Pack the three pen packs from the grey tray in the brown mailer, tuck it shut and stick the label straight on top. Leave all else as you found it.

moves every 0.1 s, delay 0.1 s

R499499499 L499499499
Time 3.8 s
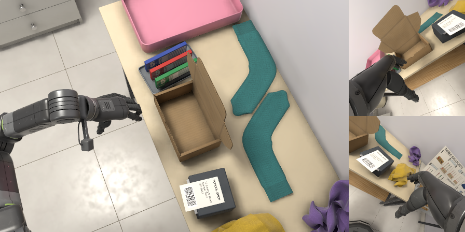C569 R513758247500600500592500538096t515488623i521606624m504606625r487607622l472604602e525702166 L463761341500600500408500462096t515512623i521394624m504394625r487393622l472396602e376756326

Lm500502500
Li498500500m500519499r500511501l500502501
L500498498i496500500m500544485r500542494l502524507
Li495500500m501555462r502563467l506554496
Lm502540457r503550448l507560468
Li498500500m502517470l505537455
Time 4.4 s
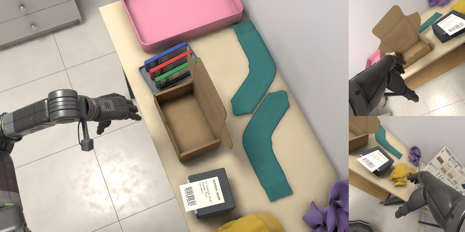C569 R513758247500600500592500538096t515488623i521606624m504606625r487607622l472604602e525702167 L463761341500600500408500462085t515512623i518395624m504429617r487424620l473412608e377756326

Ll501511465
Lm500501494l500500486
Lm500500495r500499495l500499494
Rm500498500
Ri498500500m500481499r500489501l500498501
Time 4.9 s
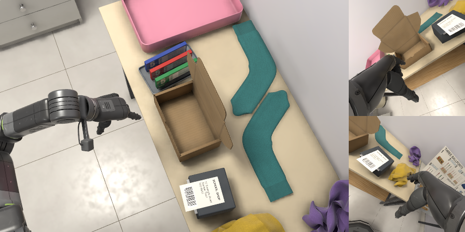C569 R513758247500600500592500538096t515488623i521606624m504606625r487607622l472604602e525702167 L463761341500600500408500462072t515512623i515395624m506457577r490461570l478462562e377756326

Ri496500500m500456485r500458494l502476507
Ri495500500m502445462r502437467l506446496
Rm502460457r503450448l507440468
Ri498500500m502483470l505463455
Rl501489465
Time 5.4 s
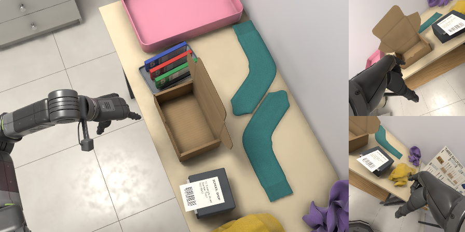C569 R513758247500600500592500538076t515488623i517605624m505552599r489549602l476561605e525702167 L463761341500600500408500462072t515512623i515394624m506457574r490460566l479461560e377756326

Rm500499494l500500486
Rm500500495r500501495l500501494
B500502500
Rr500500498 B499507499
Rr500500499 L499499500 B499515497
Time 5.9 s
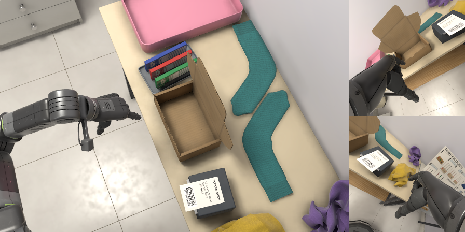C569 R513758247500600500592500538072t515488623i515605624m506543575r490540567l478539560e525702167 L463761341500600500408500462072t515512623i515394624m506457574r490460566l479461560e376756327

B498523495
R499499501 B497530494
B497537493
B497543492
B496548491
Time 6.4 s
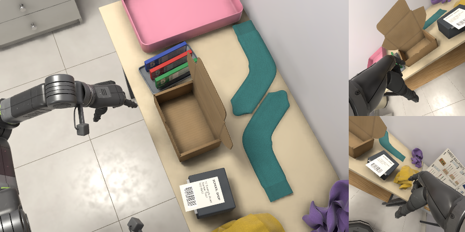C569 R508758257500600500593500536072t515488623i515606624m506543574r490540566l479539560e519702177 L459761352500600500407500464072t515512623i515394624m506457574r490460566l479461560e373757339

B495553490
B495557489
B495560489
B495563488
B495563488
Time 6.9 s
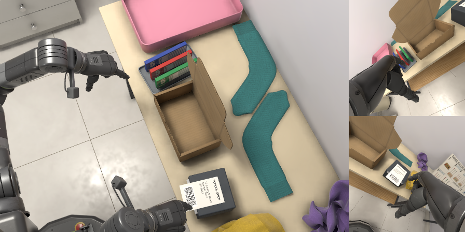C569 R497758280500600500594500533072t515488623i515606624m506543574r490540566l479539560e505702199 L452761376500600500406500467072t515512623i515394624m506457574r490460566l479461560e365756367

B495563488
B495562488
B495561488
B496559489
B496554490
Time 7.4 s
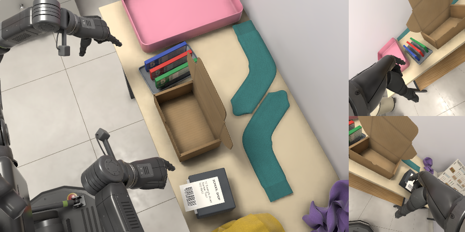C569 R487758304500600500596500529072t515488623i515606624m506543574r490540566l479539560e490702225 L446761402500600500404500471072t515512623i515394624m506457574r490460566l479461560e358756399

B496550491
B496545491
B496539492
B497532494
B498526495
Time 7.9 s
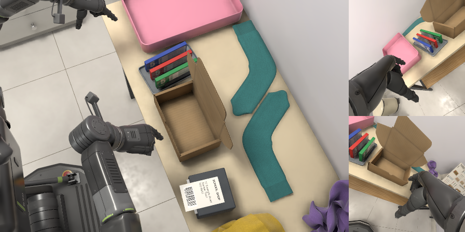C569 R479758326500600500597500525072t515488623i515606624m506543574r490540566l479539560e479702245 L441761426500600500403500475072t515512623i515394624m506457574r490460566l479461560e353756424

B499519496
B499511498
hold
hold
hold
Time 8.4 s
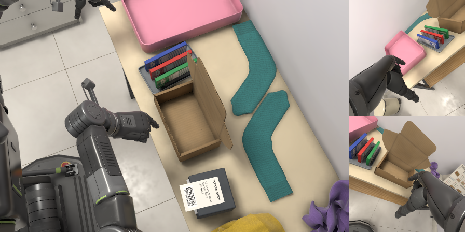C569 R475758335500600500597500524072t515488623i515606624m506543574r490540566l479539560e476702252 L439761435500600500403500476072t515512623i515394624m506457574r490460566l479461560e352756433

hold
hold
R499496500t500504501i500497501 L499496500t500496501i500503501
R499492498t500509502i500491502 L499492498t500491502i500509502
R500489498t500511501i500489501 L500488498t500489501i500511501
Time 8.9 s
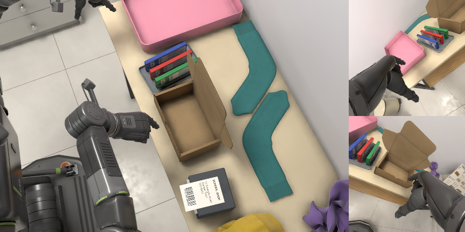C569 R476758335500600500597500524072t515488623i515605624m506543574r490540566l479539560e476702253 L439761434500600500403500476072t515512623i515395624m506457574r490460566l479461560e352756433

R500489498t500513500i500488500 L500488498t500487500i500512500
R500491499t500510500i500489500 L499490499t500490500i500511500
R499493499t500505500i500495500 L499492499t500489500i500512500
R499495499t500505500i500495500 Lt500487500i500513500
Rt500509500i500492500m500500499r500500499l500500499 Lt500489500i500512500
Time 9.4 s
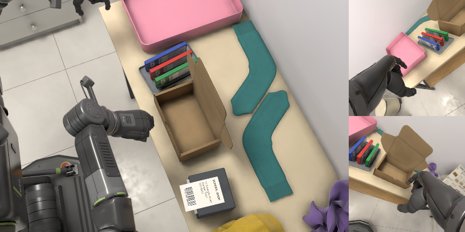C569 R476753334500600500597500524045t515505625i515587626m506543574r490540566l479539560e475700252 L439756434500600500403500476043t515494625i515415626m506457574r490460566l479461560e353753434

Rt500501500i500498500m501500500r500501500l501500500 Lt500490500i500512500
Rt500504500i500495500m501500500 Lt500491500i500512500
Rt500498500i500503500m500500501 Lt500491500i500505500
Lt500495500i500502500
Lt501491498i501511497m500500499r500500499l500500499
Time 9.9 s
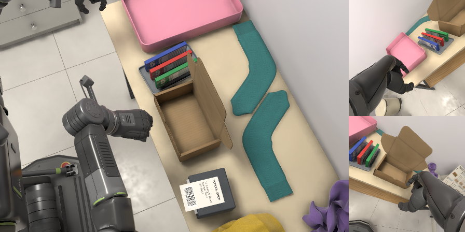C569 R476753334500600500597500524037t515511625i516581625m507543574r490541566l479539560e475700252 L439756434500600500403500476018t515477625i516432626m506457574r490460566l479461560e353753434

R499498498r500499500 L499497498t500498500i500503500m500499500r499500500l501500500
Lt500495499i500504499r500500499
Lt501485496i502512496m500500498r500500498l500500498
Lt499500500i499498500m500500501r501500500l500500501
Lm500500501r500500501l500500501
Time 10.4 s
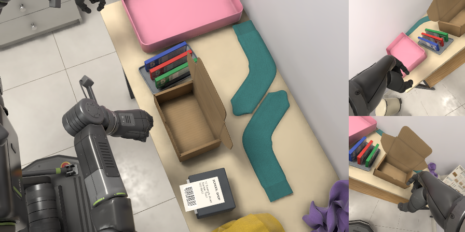C569 R476753334500600500597500524040t515509625i515585625m506543575r490540566l479539560e475699252 L439756434500600500403500476004t516467623i517441624m506456573r490460565l479461559e353753434

hold
R498499499 Li499496501
R497501500501501502500
R495504501504502506500e501502498
R492507503506503510500e502505498
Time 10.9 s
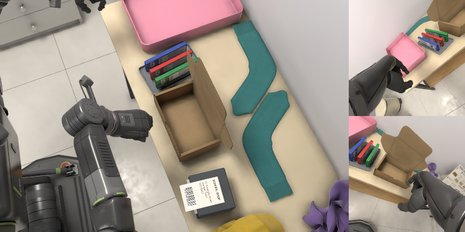C569 R475753334500600500597500524040t515509625i515585625m506543575r490540566l479539560e475700252 L439756434500600500403500476011t515471624i515435625m506456574r490460566l479461560e353753434

R488508505508505515500e503506495
R483510509511508519500e504509496
R480509512514511524500e505512494
R477508513515513529500e506515493
R476503516517516533500e506517491
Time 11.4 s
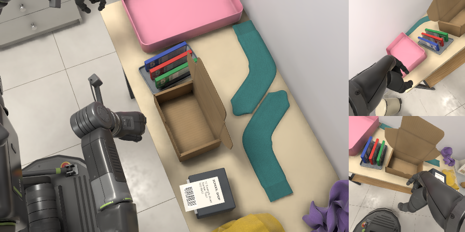C569 R467758339472594518596526515040t515509625i515585625m506543575r490540566l479539560e476704249 L439756434500600500403500476011t515472624i515435625m506456574r490460566l479461560e353753434

R476498518518520537500e507521488 L499499498
R479491520518523542500e506521488
R484484522518527547500e506524487
R492475523518531551500e505525486
R504469523517534556500e505529484
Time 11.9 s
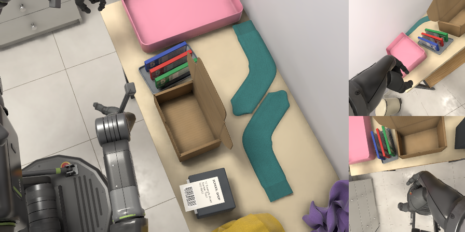C569 R456755350437555555567574502040t515509625i515585625m506543575r490540566l479539560e479713243 L439756434500600500403499476011t515472624i515435625m506456574r490460566l479461560e353753434

R519465520516537560500e503528483
R537466515514539564500e502530482
R554469508513540567500e500530481
R572478500513542571500e498531479
R585491489513542573500e497530480
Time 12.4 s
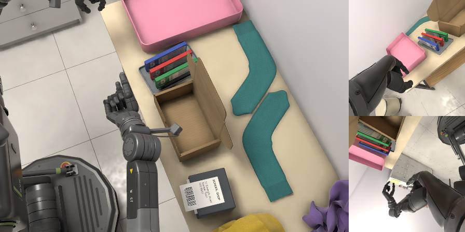C569 R470735362483475595461591517040t515509625i515585625m506543575r490540566l479539560e481727235 L439756434500600500403500476011t515472624i515435625m506456574r490460566l479461560e353753434

R593507477513542574500
R593515467515541572500
R584505462519538565500
R569488461522534555500
R555475461523530548500e497505494
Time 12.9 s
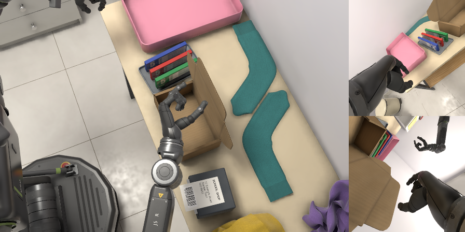C569 R518737350575496566434496575040t515509625i515585625m506543575r490540566l479539560e479740225 L439756434499600500403499476011t515472624i515435625m506456574r490460566l479461560e353753434

R545475461522527545500e498503496
R535483461520524544500e498503497
R525492463518521543500e499503497
R515497465517519542500e499502497
R506504468515516541500e499503497
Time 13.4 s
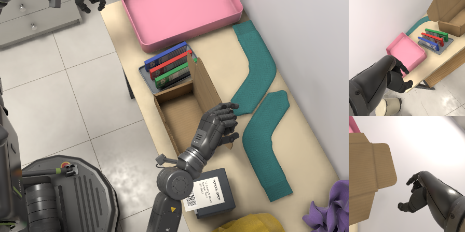C569 R541730330581547535502438578040t515509625i515585625m506543575r490540566l479539560e477741222 L439756434500600500403500476011t515472624i515435625m506456574r490460566l479461560e353753434

R499511470512513540500e498503496
R496522469510512540500e497505494
R494532468508512540500e496507492
R492538469505512538500e495509491
R489537471504511535500e495509491
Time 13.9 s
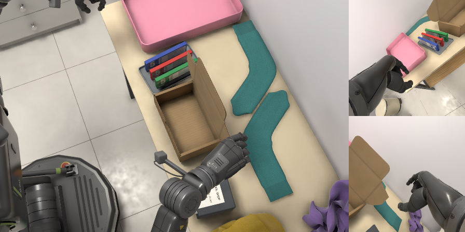C569 R540741314540586533564449557040t515509625i515585625m506543575r490540566l479539560e476744218 L439756434500600500403500476011t515472624i515435625m506456574r490460566l479461560e353753434

R486532474503509532500e495508492
R485525478503507528500
R485519482502506523500
R486515485501505519500
R489511489501503515500
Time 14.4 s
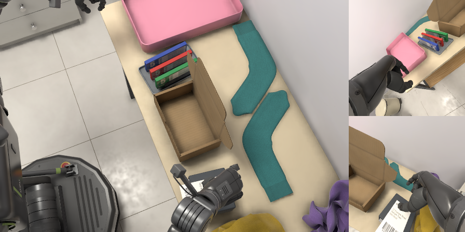C569 R531757302495593535589488543040t515509625i515585625m506543575r490540566l479539560e473748214 L439756434500600500403500476011t515472624i515435625m506456574r490460566l479461560e353753434

R493506492501502510500
R496502495500501505500
R497500497
hold
hold
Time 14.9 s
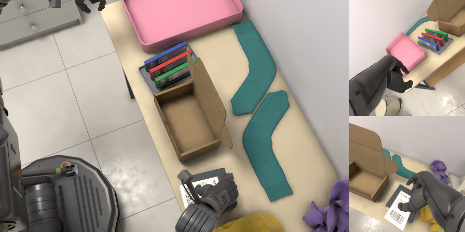C569 R527760299482591536592503540040t515509625i515585625m506543575r490540566l479539560e472749213 L439756434500600500403500476011t515472624i515435625m506456574r490460566l479461560e353753434

R500499499
hold
L500500499500501500500
L502502498500502500500
L504504497499504500500e504505500
L506506497498505500500e507508500
L508507496498507499500e508510499
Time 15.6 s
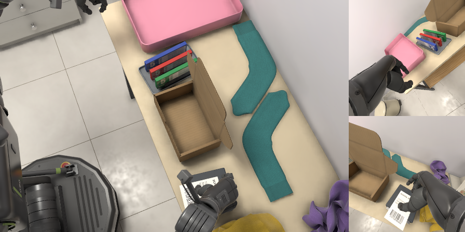C569 R527760299482591536592502540040t515509625i515585625m506543575r490540566l479539560e472749213 L440757433499600499402499480011t515472624i515435625m506456574r490460566l479461560e353753434

L510509494498508499500e509509499
L513510492498510499500e511509500
L516512490497512499500e514511500
L519512488497513498500e517512499
L521511486498514497500e519511499
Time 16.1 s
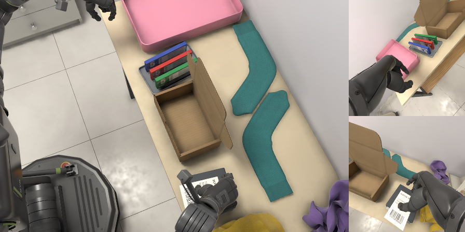C569 R527761299482591536592502540040t515509625i515585625m506543575r490540566l479539560e473749213 L447763430500600494400500497011t515472624i515435625m506456574r490460566l479461560e359758434

L524512483498516497500e522511499
L526511481499517497500e525509499
L528509478499518496500e527507499
L530507475500519495500e529505499
L531506473501519495500e531503498
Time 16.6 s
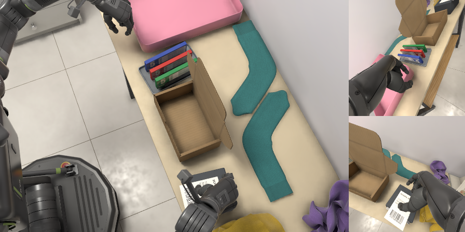C569 R527760299482591536592502540040t515509625i515585625m506543575r490540566l479539560e472749213 L461769421503600491404505527011t515472624i515435625m506456574r490460566l479461560e370763434

L531504472503519495500e531500498
L531502471504519495500e532496498
L530501471504519495500e531494498
L528499472505518495500e530491498
L525498474506517495500e528489498
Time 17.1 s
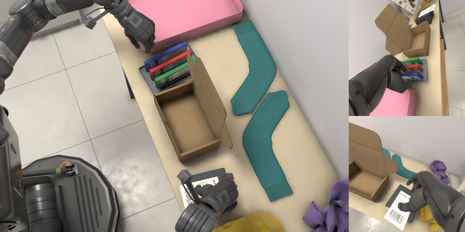C569 R528760299482591536592502540040t515509625i515585625m506543575r490540566l479539560e472749213 L477772407508600495419509558011t515472624i515435625m506456574r490460566l479461560e387762433

L524497475506516495500e527487497
L522496478507515495500e524485497
L519496480507514495500e522485497
L516495484507512496500e519485497
L514495486506510496500e517486497
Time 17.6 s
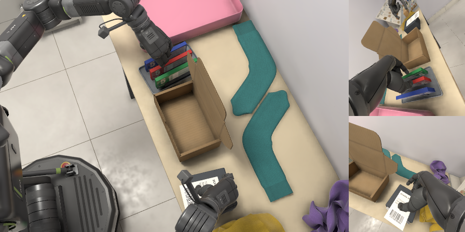C569 R528760299482591536592502540040t515509625i515585625m506543575r490540566l479539560e472749212 L489771397514599504437506577011t515472624i515435625m506456574r490460566l479461560e400755432

L512495489506508497500e513486498
L509497492505507498500e512489498
L507496494504505498500e509491498
L504497495503504498500e506494498
L502497497e504496499
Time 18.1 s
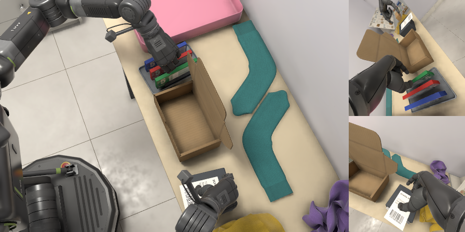C569 R528760299482591536592502540040t515509625i515585625m506543575r490540566l479539560e472749212 L495769392520597511449501586011t515472624i515435625m506456574r490460566l479461560e407748430

Le502499499
L499499500500500500500
hold
hold
hold
L503512501
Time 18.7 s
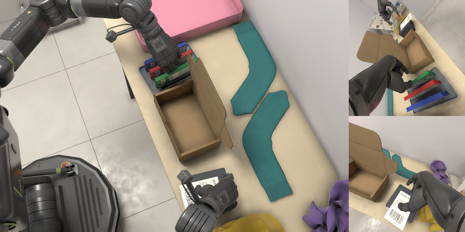C569 R527760299482591536592502540040t515509625i515585625m506543575r490540566l479539560e472749212 L496769392521597512450500587011t515472624i515435625m506456574r490460566l479461560e407747430

L507524503
L508531504
L506528504
L503524501
L501519500
